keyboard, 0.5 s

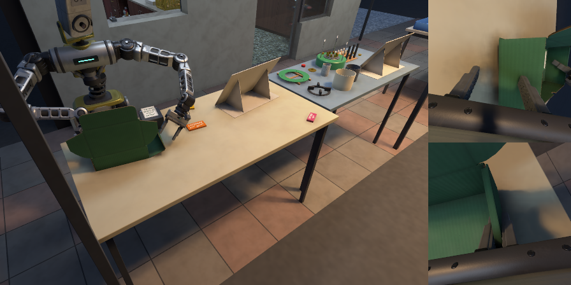R -589 838 951, 19 86 -48, -93 0 -37, 9. L -247 816 1088, -52 71 -48, -78 -62 -8, 68. Base. Camera 881, 0 62 78, 100 1 0

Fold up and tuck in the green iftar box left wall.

R> x9 L> a34 r7 s20 k11 e6 j10
